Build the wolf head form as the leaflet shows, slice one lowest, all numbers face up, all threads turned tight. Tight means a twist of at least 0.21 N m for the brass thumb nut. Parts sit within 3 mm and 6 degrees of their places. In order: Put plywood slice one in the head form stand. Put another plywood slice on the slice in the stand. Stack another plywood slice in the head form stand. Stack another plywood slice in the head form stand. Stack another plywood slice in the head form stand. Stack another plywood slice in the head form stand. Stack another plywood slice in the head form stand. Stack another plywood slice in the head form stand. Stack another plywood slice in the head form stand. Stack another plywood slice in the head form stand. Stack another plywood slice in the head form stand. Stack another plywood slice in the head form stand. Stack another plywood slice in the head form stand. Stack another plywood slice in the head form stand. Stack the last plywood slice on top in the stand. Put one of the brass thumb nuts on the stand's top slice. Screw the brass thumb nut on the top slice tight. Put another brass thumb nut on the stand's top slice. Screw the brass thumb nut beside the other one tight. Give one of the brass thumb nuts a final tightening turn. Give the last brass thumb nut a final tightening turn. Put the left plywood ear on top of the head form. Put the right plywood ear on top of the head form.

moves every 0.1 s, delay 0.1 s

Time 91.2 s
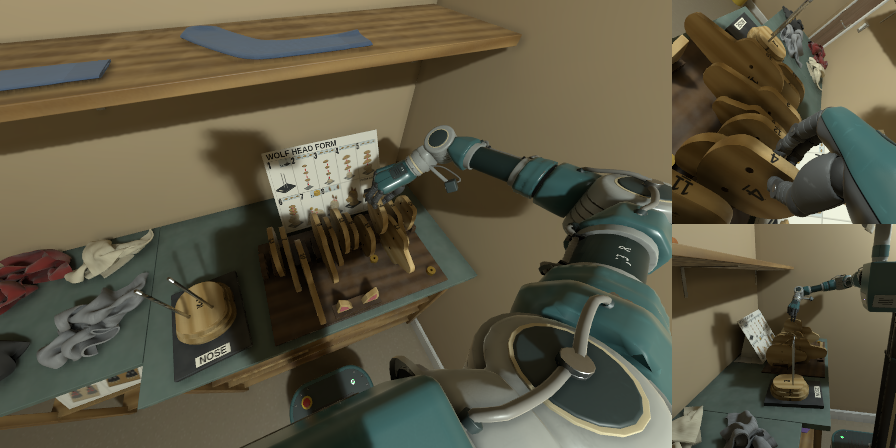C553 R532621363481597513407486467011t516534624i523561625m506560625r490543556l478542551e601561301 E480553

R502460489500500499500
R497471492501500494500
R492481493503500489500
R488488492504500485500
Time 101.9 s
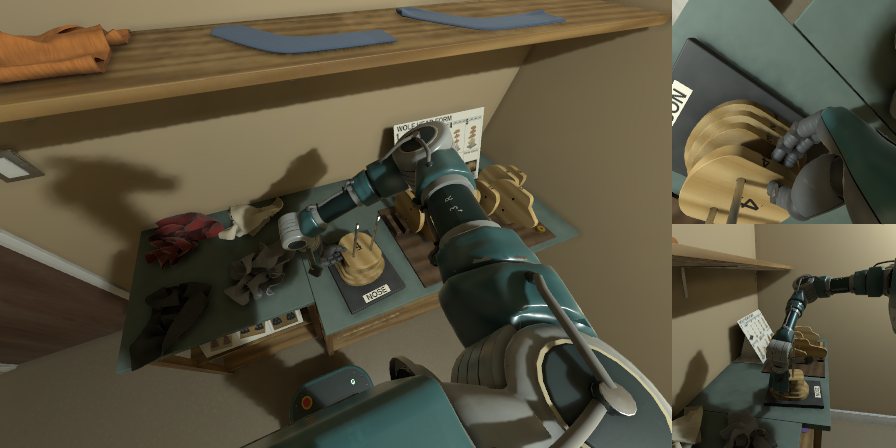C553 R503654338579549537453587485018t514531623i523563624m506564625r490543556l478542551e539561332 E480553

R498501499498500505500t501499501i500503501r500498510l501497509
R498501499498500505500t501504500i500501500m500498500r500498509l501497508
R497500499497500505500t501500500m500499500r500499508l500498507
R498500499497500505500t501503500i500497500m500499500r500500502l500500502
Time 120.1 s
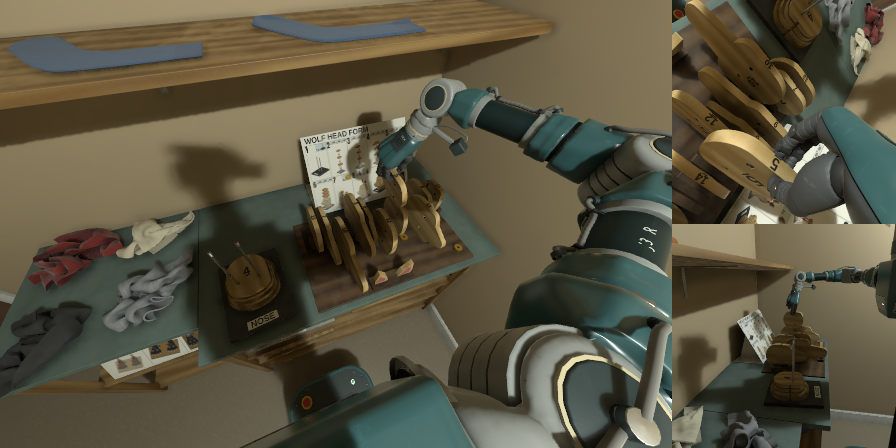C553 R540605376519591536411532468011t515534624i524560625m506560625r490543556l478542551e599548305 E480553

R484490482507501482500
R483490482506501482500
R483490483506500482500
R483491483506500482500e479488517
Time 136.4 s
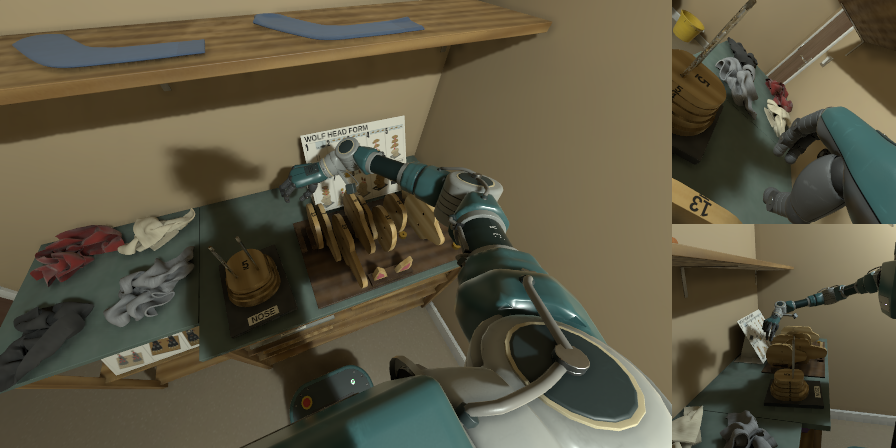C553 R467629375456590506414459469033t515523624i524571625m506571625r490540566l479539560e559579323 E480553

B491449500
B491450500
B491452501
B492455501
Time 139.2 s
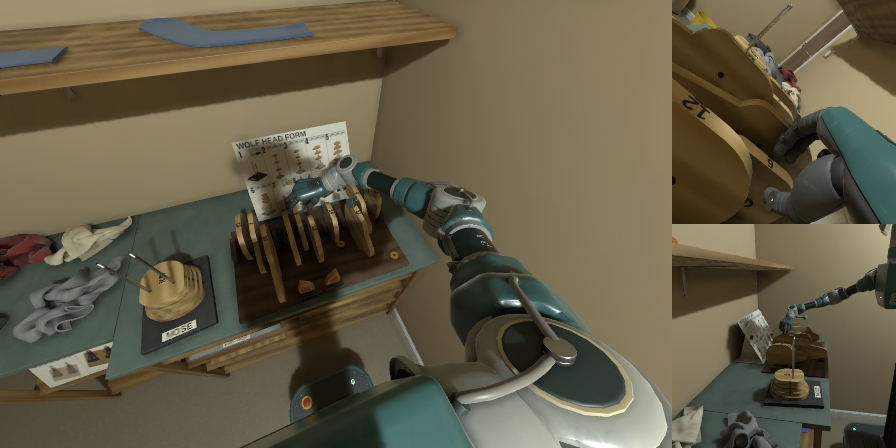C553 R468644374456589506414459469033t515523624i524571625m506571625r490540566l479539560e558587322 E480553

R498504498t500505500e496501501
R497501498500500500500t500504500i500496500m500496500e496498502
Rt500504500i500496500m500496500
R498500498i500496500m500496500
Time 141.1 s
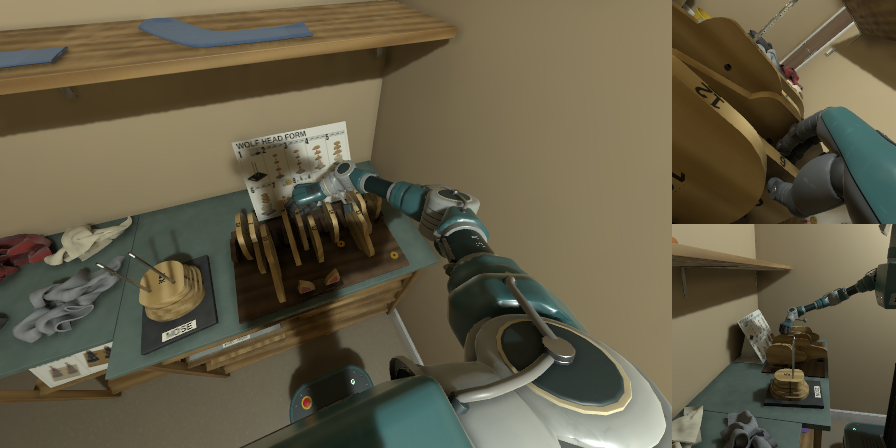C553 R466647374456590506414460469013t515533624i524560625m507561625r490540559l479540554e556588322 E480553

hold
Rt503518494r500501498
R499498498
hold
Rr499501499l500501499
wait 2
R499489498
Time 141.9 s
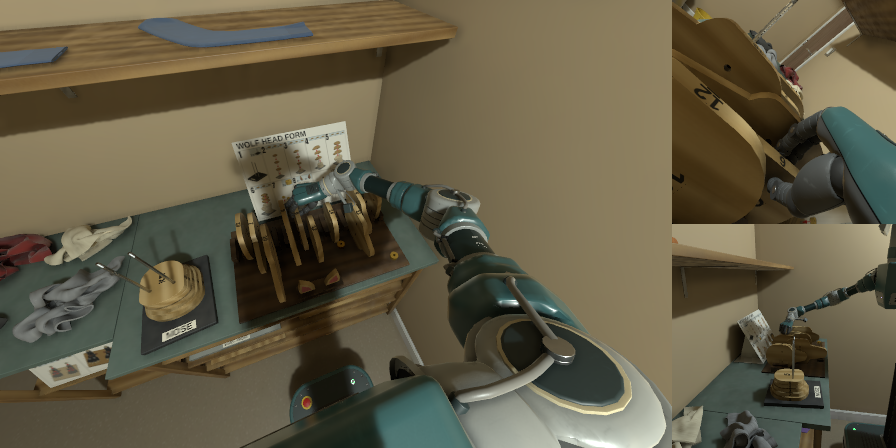C553 R466647374456590506414460469013t515533624i524560625m506561625r490543556l478542551e556588322 E480553

R499479498501500500500
R499476497505501498500
R500480496508502495500
R499483495511502493500
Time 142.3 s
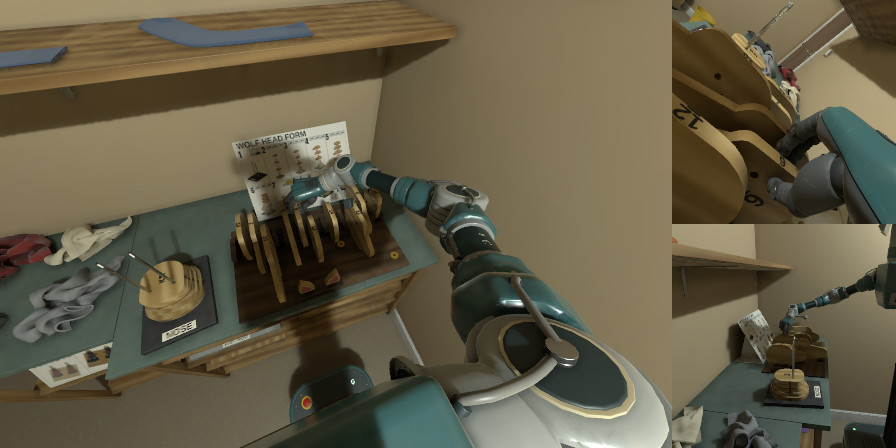C553 R466642374456590508414460469013t515533624i524560625m506561625r490543556l478542551e559585322 E480553

R499483495512502492500
R499476494511502493500e513472505
R501467494509502495500e513468505
R502456493505501497500
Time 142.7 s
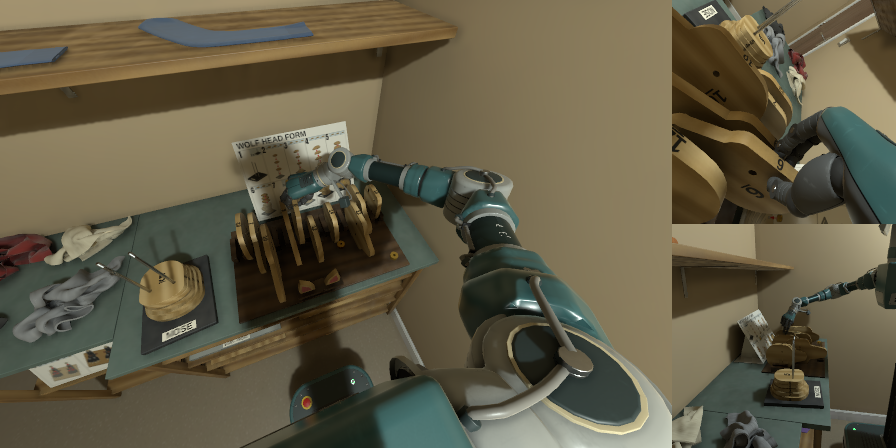C553 R466633373467591525409477466011t516534624i524560625m506560624r490543556l478542551e566575324 E480553

R502449493
R501448494500500499500
R501454495500500498500e504474502
R502467493501500493500e500473503
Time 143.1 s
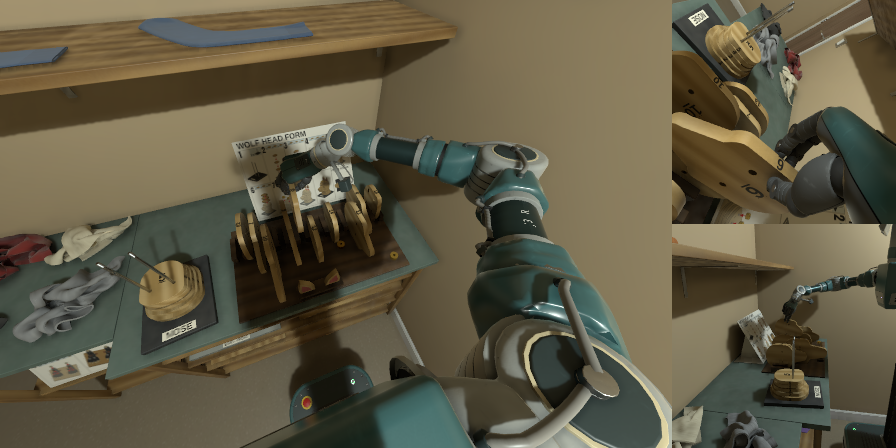C553 R467613371470591530408481466011t516534624i524560625m506560624r490543556l478542551e571563325 E480553

R505480491503501488500
R507488489504501484500
R509490488504501482500
R509491487505501481500
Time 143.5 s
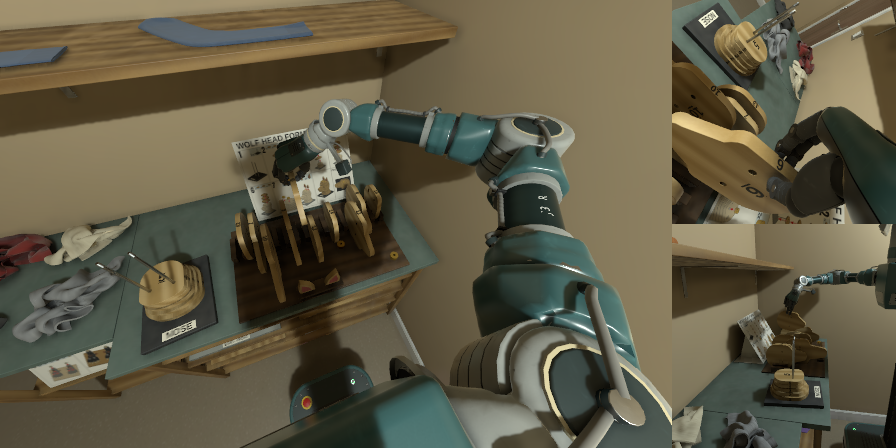C553 R470603368485593533406496467011t516534624i524560625m506560624r490543556l478542551e571551326 E480553

R509492487505502481500
R509492487505502481500t500518494m500493498
R509492487505501481500e484477503
R508492487505501481500e482478503
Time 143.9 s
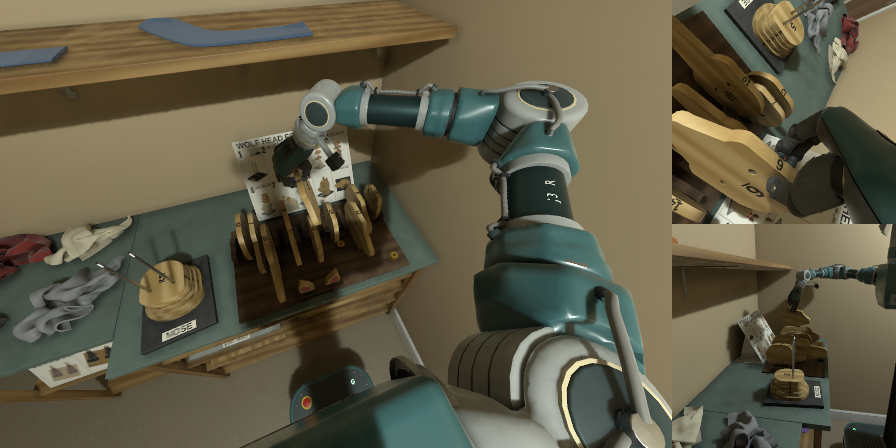C553 R475600363511591540408524470011t516534624i524560625m506560624r490543556l478542551e567542327 E480553

R508492486504501481500e483479502
R509493486504501481500
R509493487505501482500
R509494487505501482500
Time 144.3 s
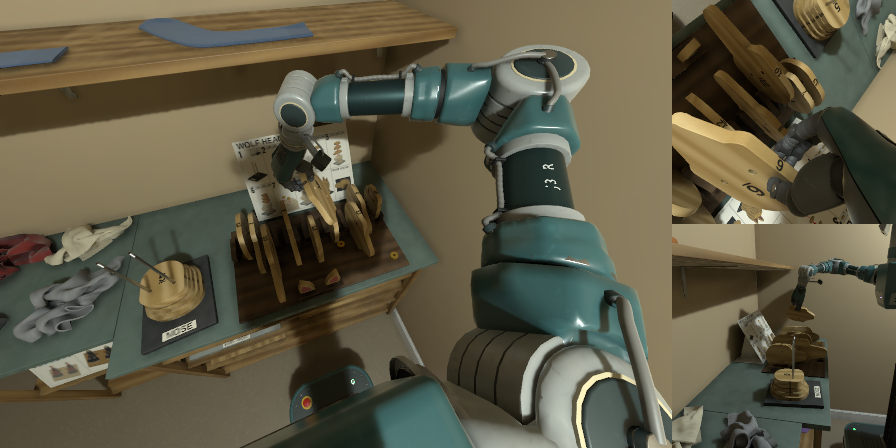C553 R480597359536582545418551473011t515534624i524560625m507560625r490543556l478542551e559532328 E480553

R510494487505501481500
R510495485504502481500
R512497485505502481500
R513499484505501481500e478488499
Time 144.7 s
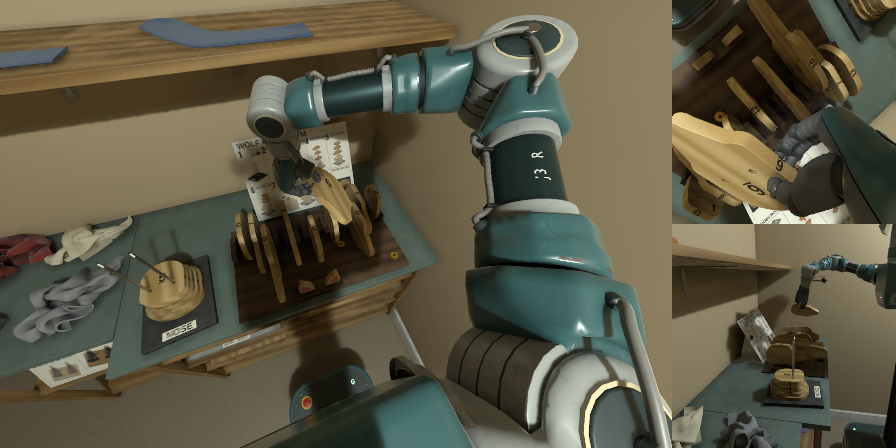C553 R486594354557566549434572479011t515534624i524560625m507560625r490543556l478542551e551527328 E480553

R515500483505501481500
R515501482504501481500
R516501482504501481500
R516502482505502481500
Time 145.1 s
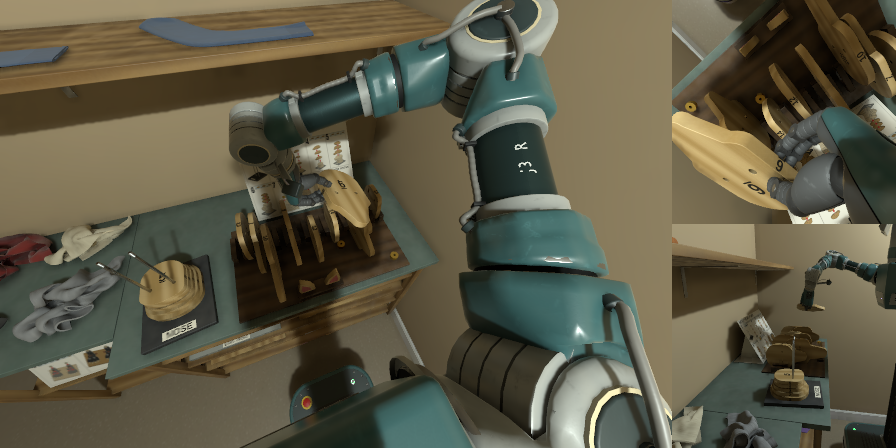C553 R493593347573544552456589485011t515534624i524560625m507560625r490543556l478542551e542522328 E480553

R516502482505502482500
R516502482504501482500
R515502483504501483500
R512502486504501486500e481501499
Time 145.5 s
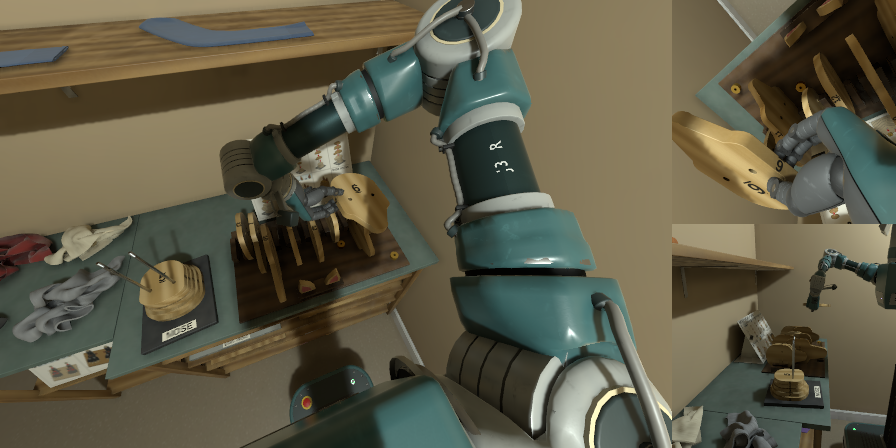C553 R501593340583520553482598492011t515534624i524560625m507560625r490543556l478542551e534522328 E480553

R509501490503501490500
R504500494501501494500
hold
R500499498500500499500
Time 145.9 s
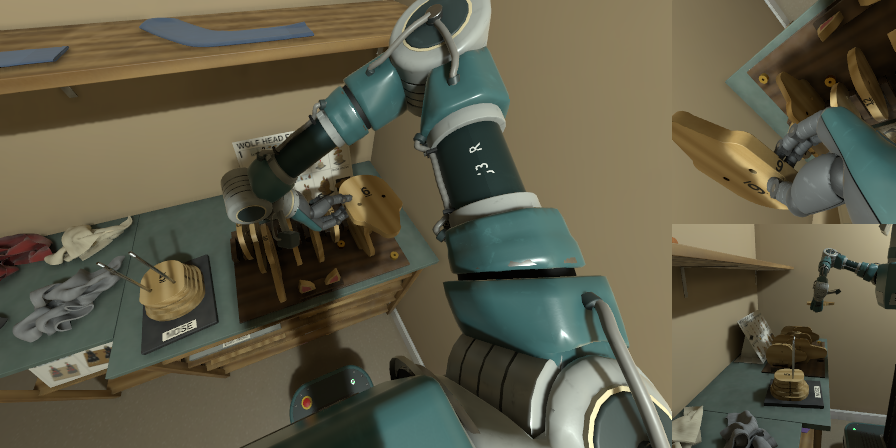C553 R505593336585504552497600496011t515534624i524560625m507560625r490543556l478542551e528522328 E480553

hold
hold
B501504500
B502510500
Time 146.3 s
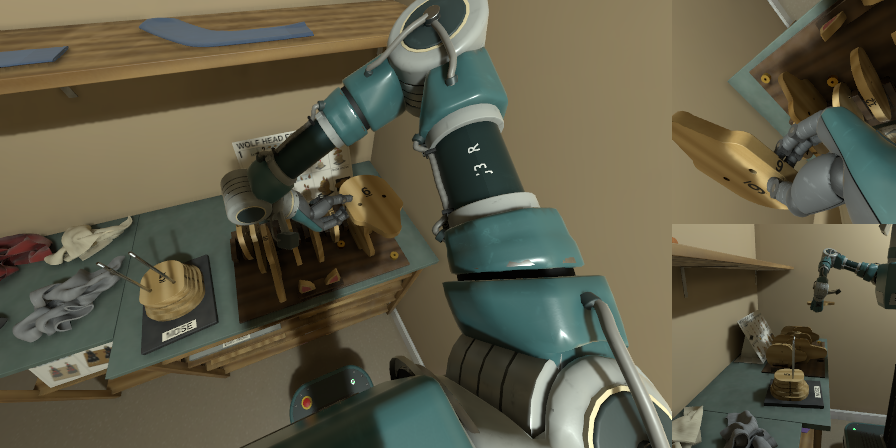C553 R505593336585504552498600496011t515534624i524560625m507560625r490543556l478542551e528522327 E480553

B503517500
B504524500
B505531500
B506537500
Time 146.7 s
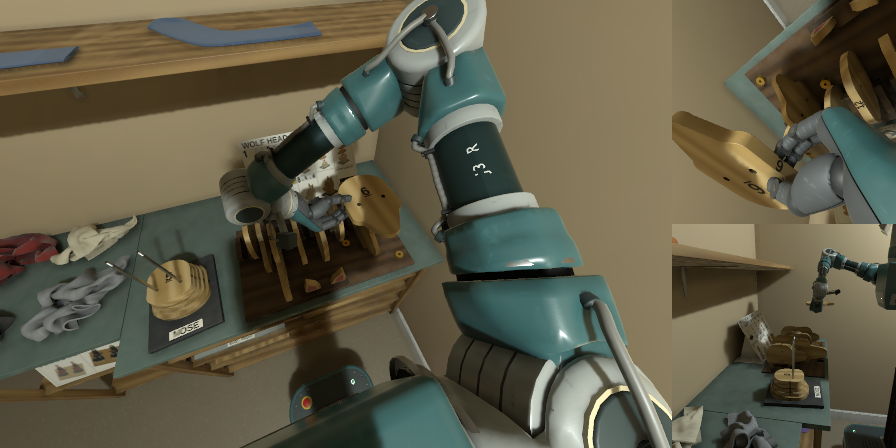C553 R504593336585504552498600496011t515534624i524560625m507560625r490543556l478542551e527522327 E480553

B507543500
B508548500
B509553500
B510557500
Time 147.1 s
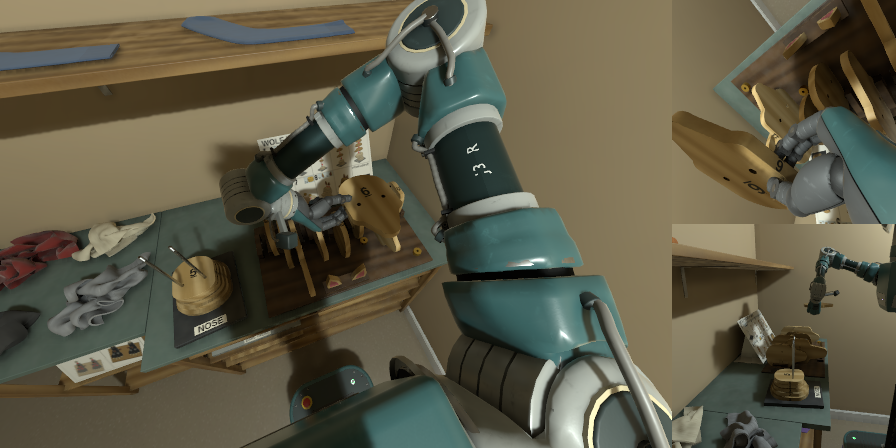C553 R504593336585504552498600496011t515534624i524560625m507560625r490543556l478542551e527522327 E480553

B511561500
B511564500
B511566499
B511568499
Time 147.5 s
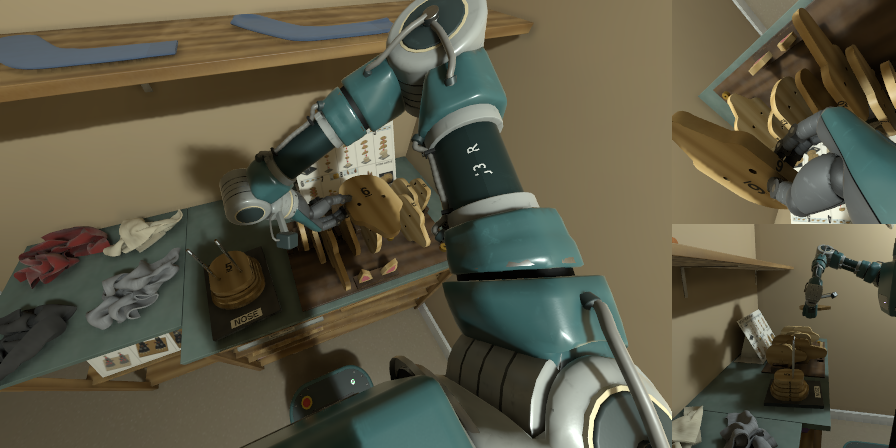C553 R505593336585504552498600496011t515534624i524560625m507560625r490543556l478542551e527522327 E480553

B512569500
B512569500
B512568500
B511567500
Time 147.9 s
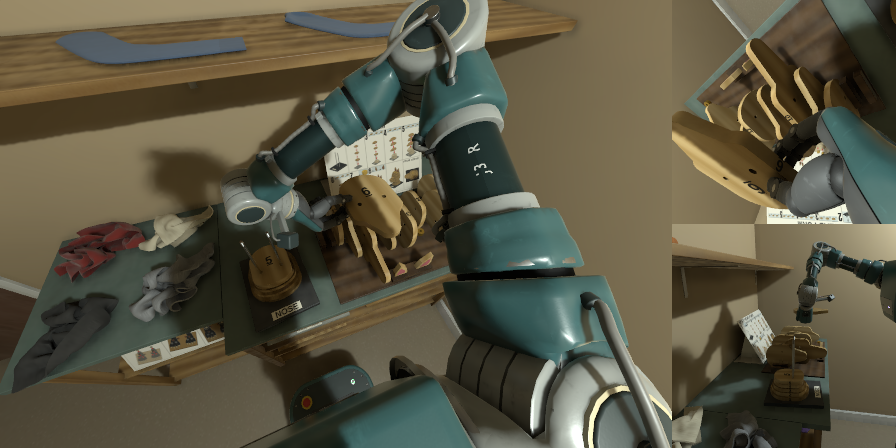C553 R505593336585504552498600496011t515534624i524560625m507560625r490543556l478542551e528522328 E480553

B511565500
B511563500
B510559500
R499500499 B509555500
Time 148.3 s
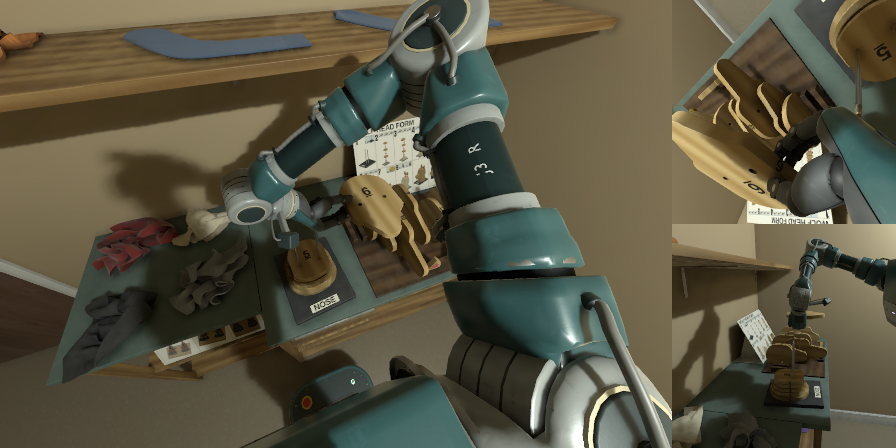C553 R505593336585504552498600496011t515534624i524560625m507560625r490543556l478542551e528522328 E480553

B509550499
B508545499
B507540500
B505534500
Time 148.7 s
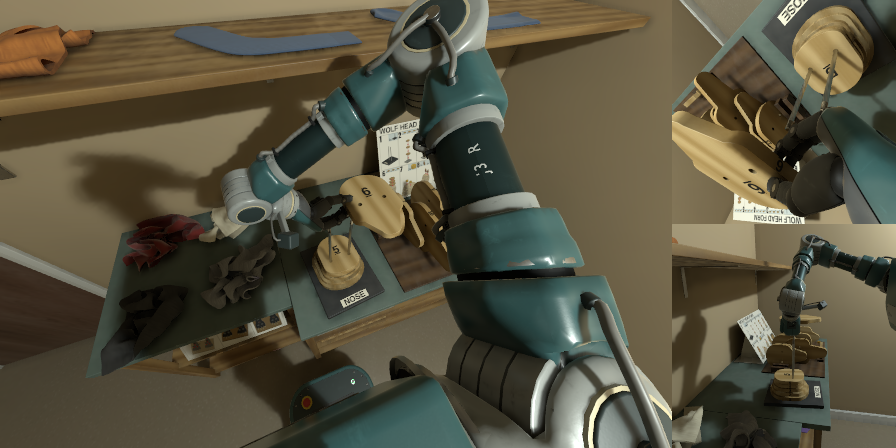C553 R505593336585504552498600496011t515534624i524560625m507560625r490543556l478542551e529522328 E480553

B505527500
B504520500
B502513500
B501506500
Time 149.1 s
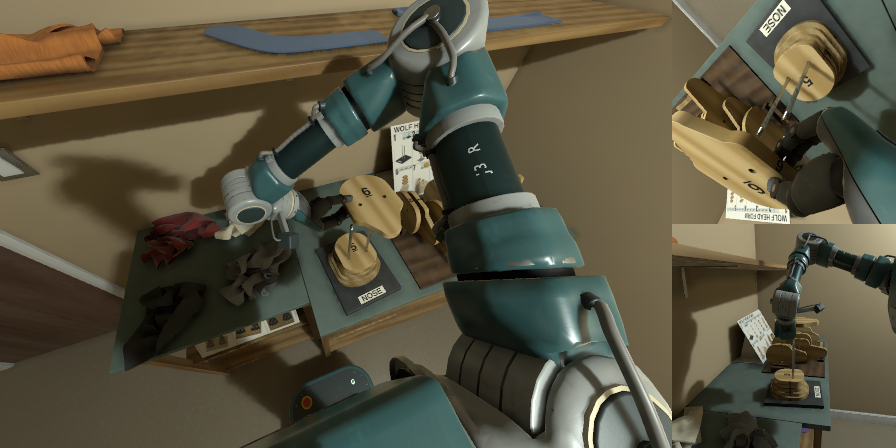C553 R505593336585504552498600496011t515534624i524560625m507560625r490543556l478542551e529522328 E480553

hold
hold
hold
hold
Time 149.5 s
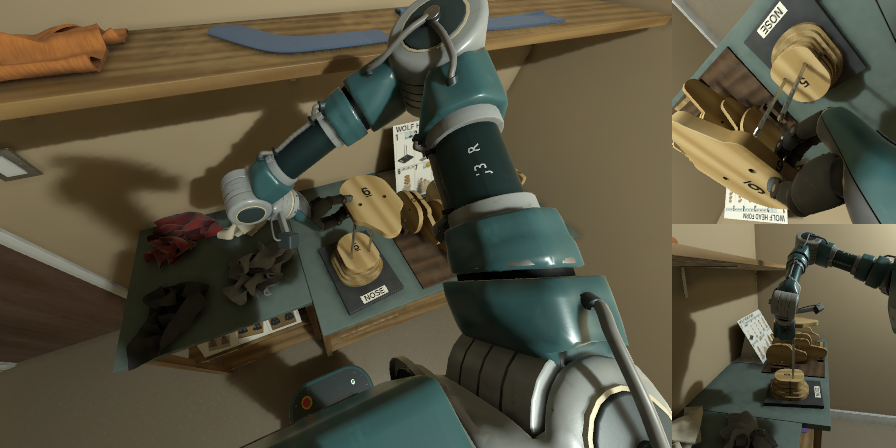C553 R505593336585504552498600496011t515534624i524560625m507560625r490543556l478542551e528522328 E480553

hold
R497509497500499501500
R496519497499498503500
R495522497499498503500
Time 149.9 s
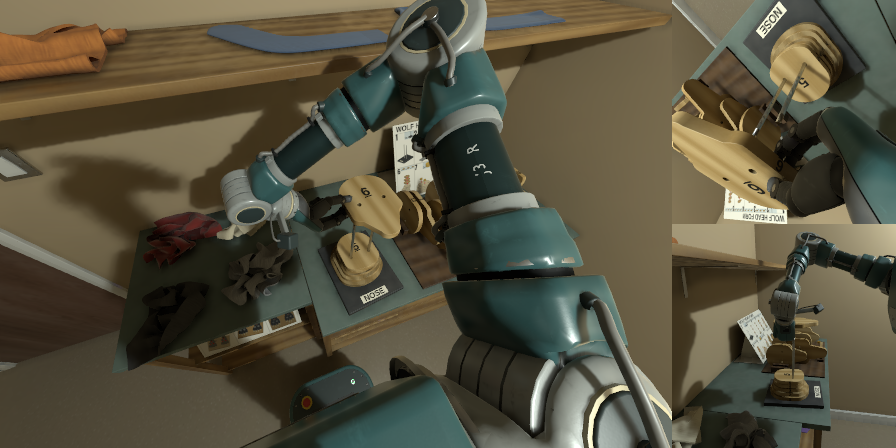C553 R505595336585505553497600496011t515534624i524560625m507560625r490543556l478542551e528523328 E480553

R496520498499498502500
R497517497
R499513498
R499507498
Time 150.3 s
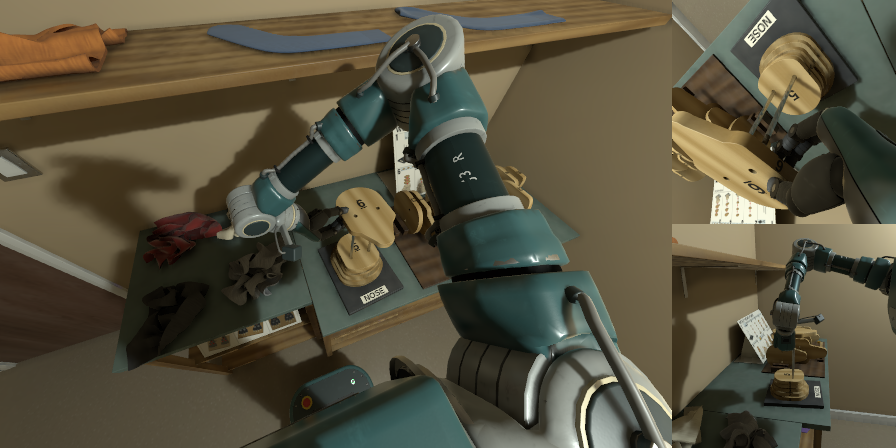C553 R503604336583508555494600494011t515534624i524560625m507560625r490543556l478542551e526529329 E480553

hold
hold
hold
hold
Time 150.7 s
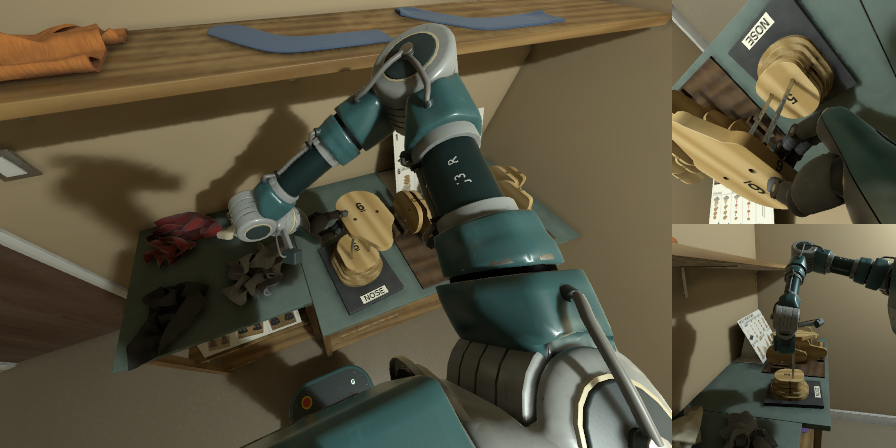C553 R503606335583508555494600494011t515534624i524560625m507560625r490543556l478542551e525530330 E480553

R500499499i499492498m499492497
R500500499
R500500499
hold
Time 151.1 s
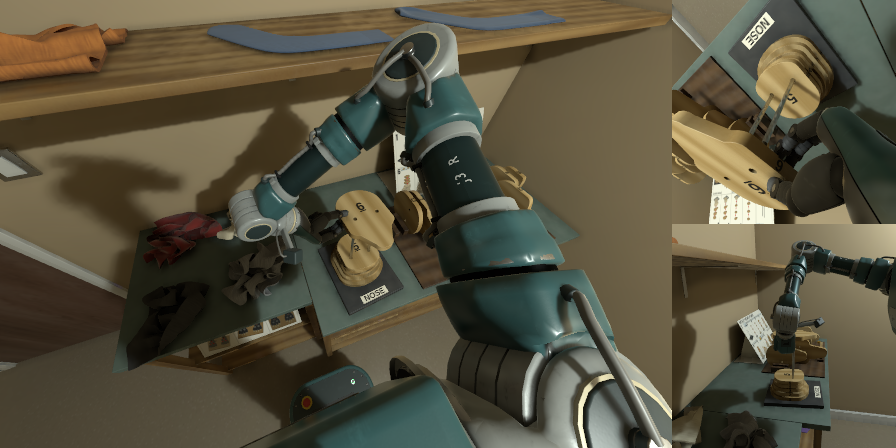C553 R503606336583508555494600494011t515534624i524560625m506560625r490543556l478542551e525530330 E480553

hold
R500501499500501499500
R501503499499501499500
R500505498
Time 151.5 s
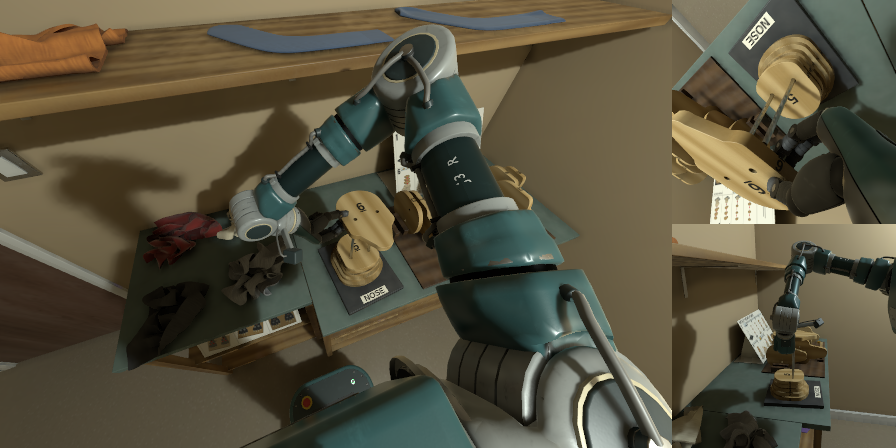C553 R503606336584508554494600494011t515534624i524560625m506560625r490543556l478542551e525530330 E480553

R500506498
R499505498
hold
hold
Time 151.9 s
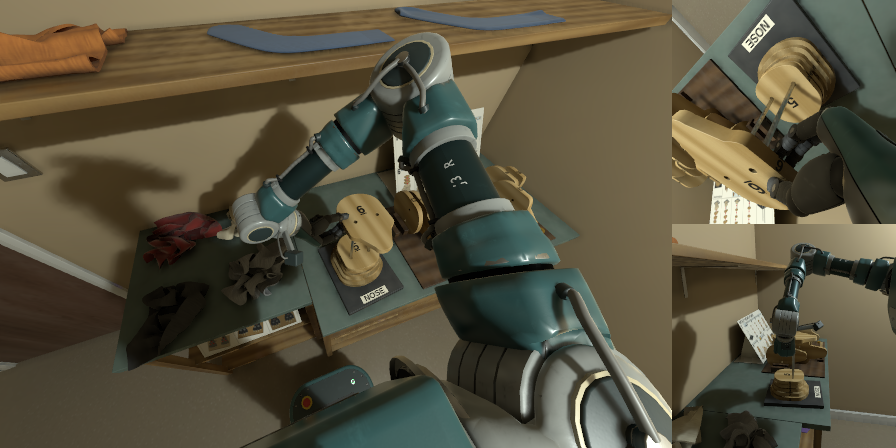C553 R504609336584508554494600493011t515534624i524560625m506560625r490543556l478542551e525532330 E480553

hold
hold
R500502499500501501500
R500519499500501507500
R499537499500500514500e512517505
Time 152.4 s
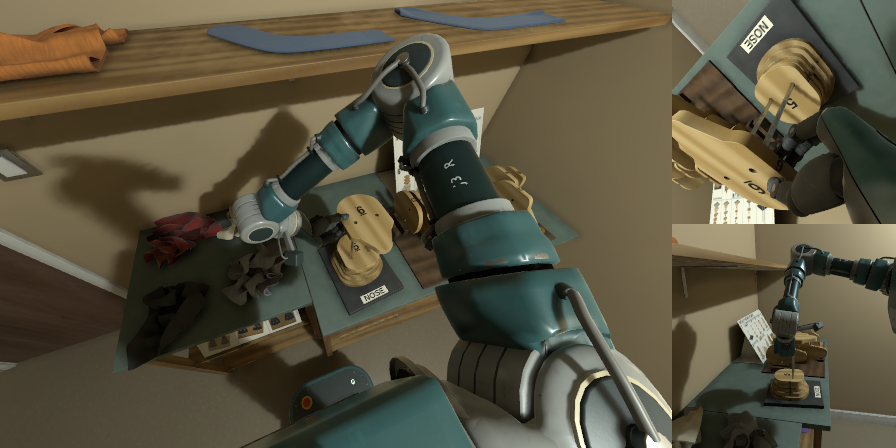C553 R504610336584510553492599493011t515534624i524560625m506560625r490543556l478542551e525532330 E480553

R500547498500500516500e512522505
R500548498499500514500e513526505
R499544498499500508500e510537504
R499539499e505537503
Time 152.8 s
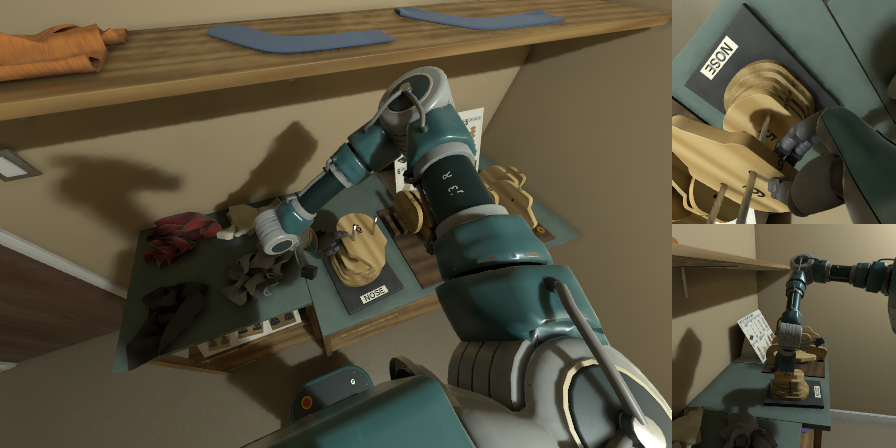C553 R503630336580527553472596493011t515534624i524560625m506560625r490543556l478542551e530541332 E480553

R499534499500499501500
R499528499t501512496i499494498m499494497e501524500
R499519498499500502500t500504499i500498499m500498499e506517500
R498508498498500504500t500499500i500501500m501500500e508508500
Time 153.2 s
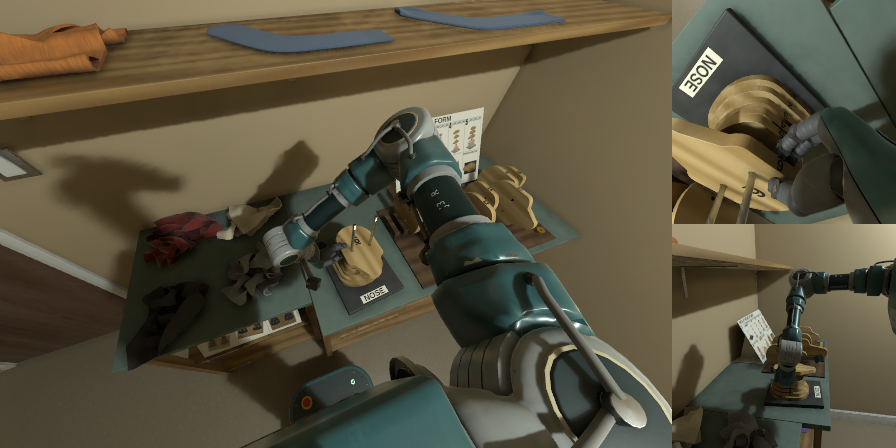C553 R503644336580528553471595492012t514534624i524560625m506561626r490543556l478542551e530555333 E480553

R498502499498500505500i500502500m500501500
R498501498497500505500i500501500m500499500
R497499499497500505500t501500500i500501500m499500500
R497499498497500505500t500498500i500503500m500502499
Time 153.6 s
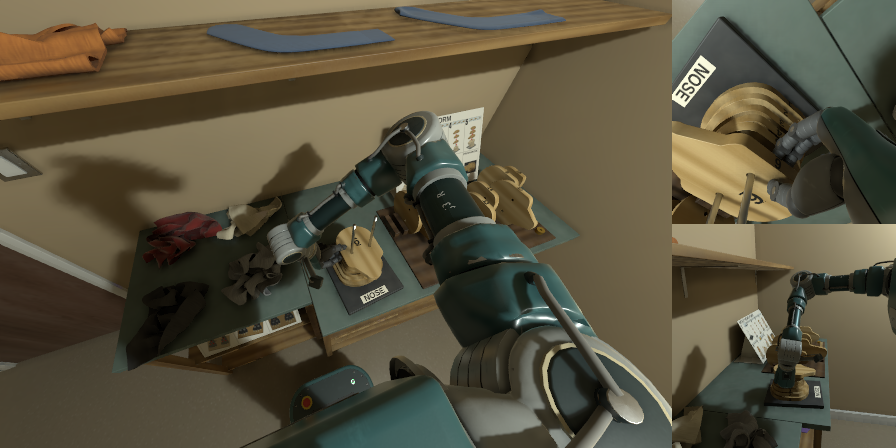C553 R503646335578536552465593489015t514532624i524562626m507562626r490543556l478542551e534557333 E480553

R498499498496500505500t500497500m500503499
R498499498496500505500
R498500499497500505500t500500499
R498501499497500505500t500501500i500499500m500499500
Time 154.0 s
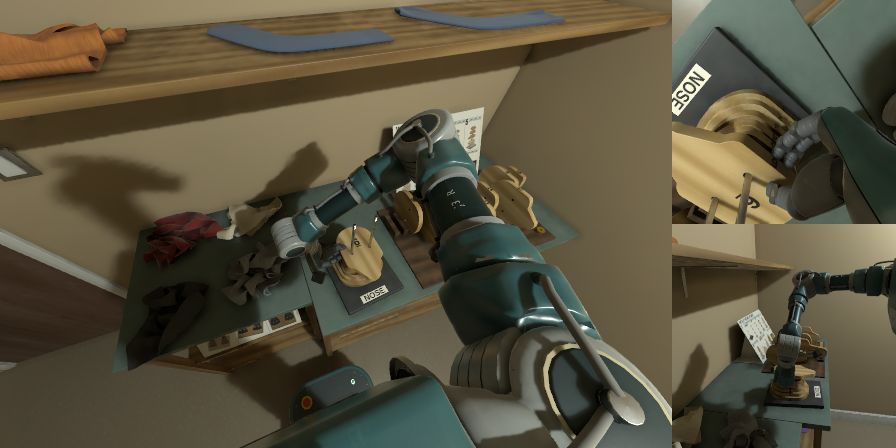C553 R502646335575544549458589484021t514529624i524565626m507565625r490543556l478542551e538556333 E480553

R498502499497500505500m500499500
R498504498497500505500
R498505498496500505500
R498504499496500505500t500499500i499498500r500498511l501497509
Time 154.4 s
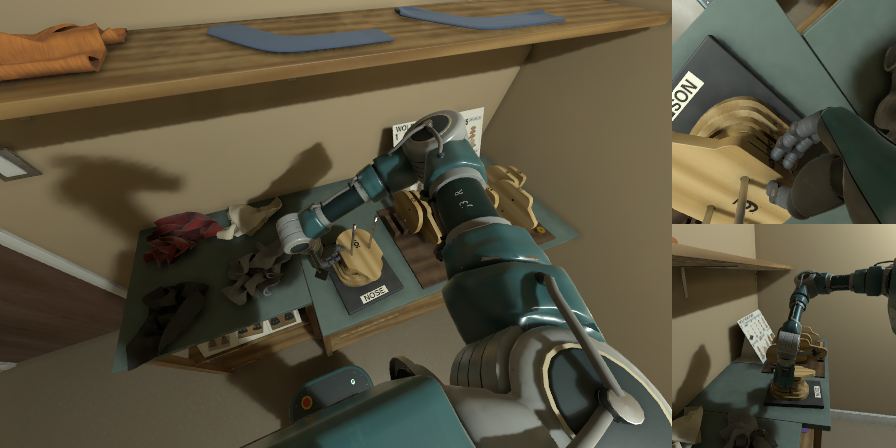C553 R501648335571552547451585480019t515530624i525565626m507565625r490543556l478542551e542556333 E480553

R498503499497500505500t501504499i499496499m500498499r500498510l501497508
R499501499497500505500t501508498i499495498m500496498r500499505l501499504
R499499499497500505500t500500501i500500499m500499500r500500502l500500502
R499498499497500505500t500499500i500499500
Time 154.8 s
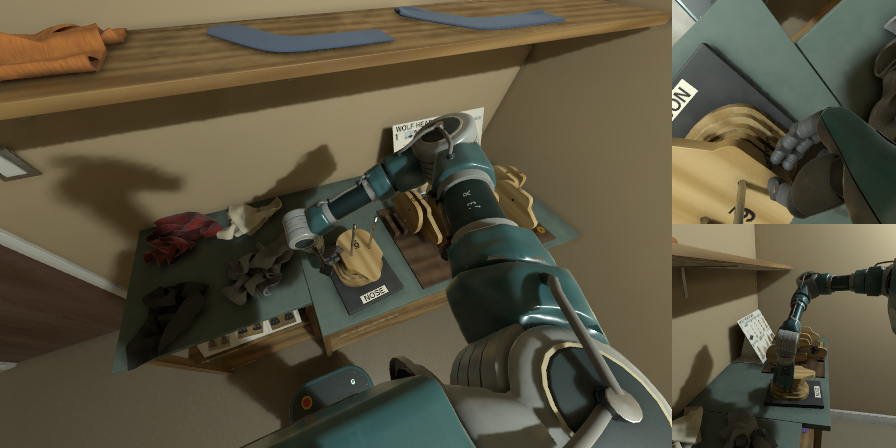C553 R500649335567560544445580475011t515535623i523560624m506562624r490541564l479540558e546557332 E480553

Rt500496501i500502501
R499499499
hold
R499499499500500500500
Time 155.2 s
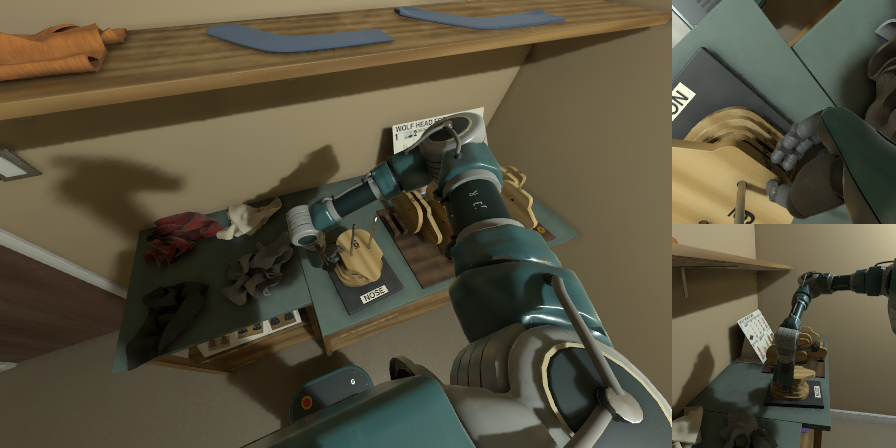C553 R500649335565563543442577474016t515531624i523562625m507563625r490540566l478539559e549557332 E480553

R499498498t500497500i500504500m500503500
R495490496t500495500i500505500m500505500
R491481494500500501500t500496500
R490470495500500502500e500481501
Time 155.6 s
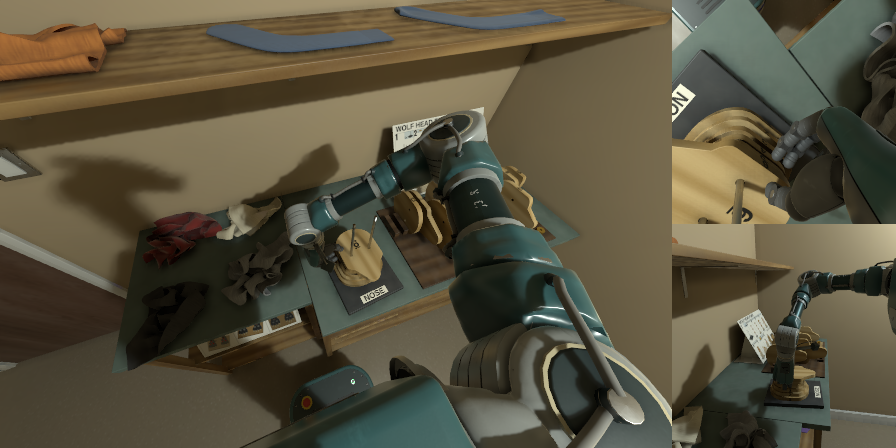C553 R498646334564563543442577473024t515527624i523566625m507566625r490540566l478539559e549556332 E480553

R492461496500499503500
R494453496500499504500
R496449496500499505500
R495446497501500505500
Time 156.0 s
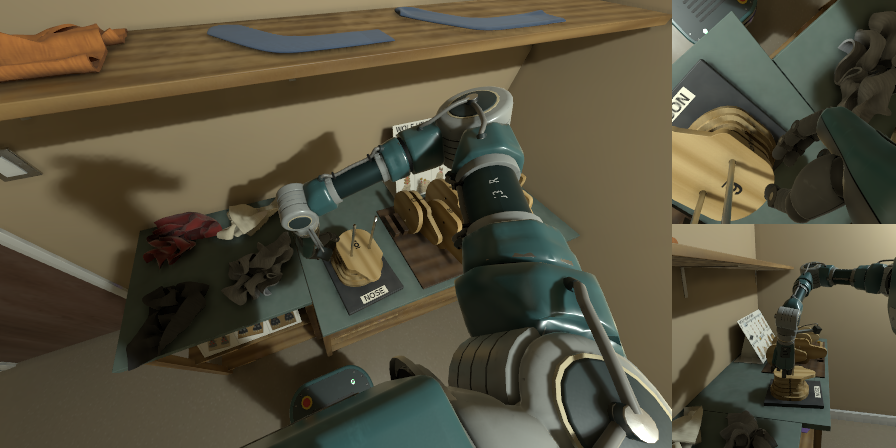C553 R495629333560567544438574473026t515526624i523567625m507568625r490540566l478539559e552547332 E480553

R496446498501499505500e516471492
R501448500500499505500
R510451502500499506500
R525463507500499507500
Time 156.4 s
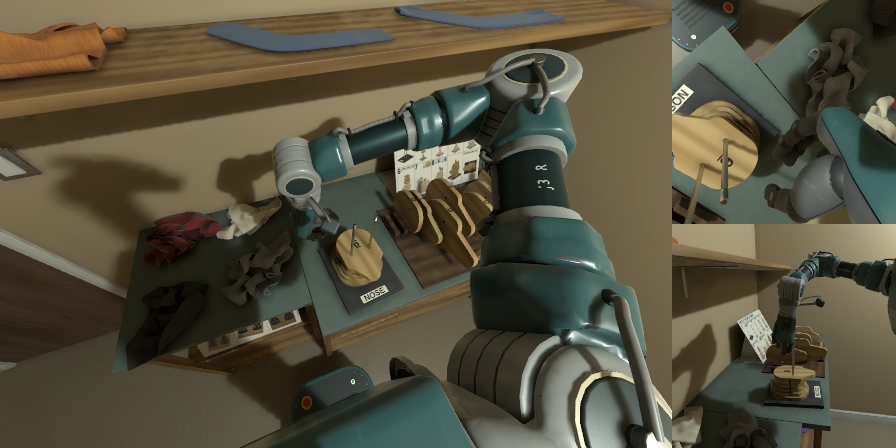C553 R495606333553572545432568472026t515526624i523567625m507568625r490540566l478539559e560535328 E480553

R539475512500499508500
R547486514500499507500
R549491515501499506500e557512464
R549494515501499506500e552515460
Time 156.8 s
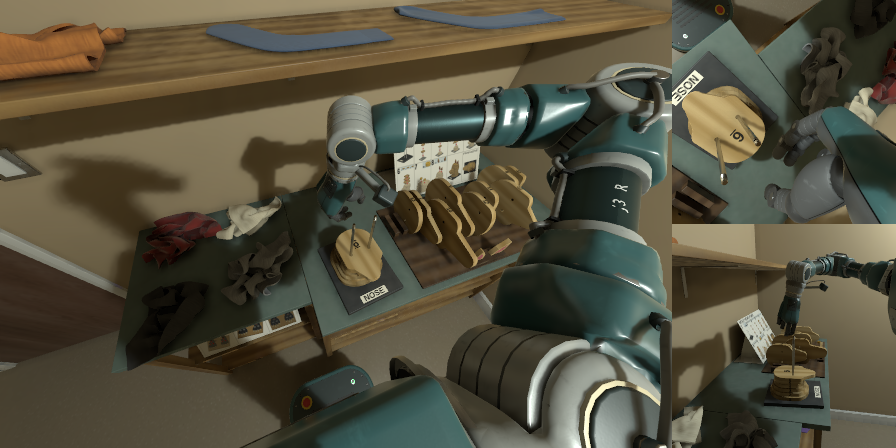C553 R511597339544577546425560471026t515526624i523567625m507568625r490540566l478539559e583535317 E480553

R549496515501499506500e550520456
R549500517500499506500e543521456
R548506519500499506500t500499500i500501500m500501500
R544514521501499506500
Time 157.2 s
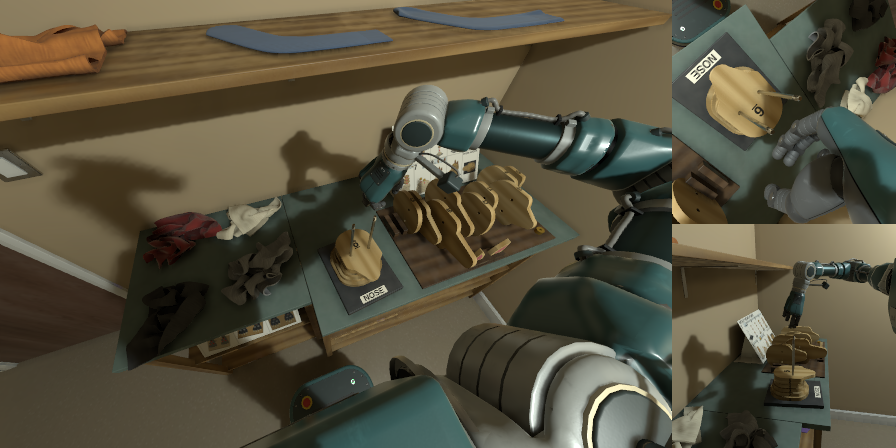C553 R532597346535581548420552470026t515526624i523567625m507568625r490540566l478539559e603543300 E480553

R540523522501499506500
R536529523500499505500
R533533523500499504500
R531534522501499505500
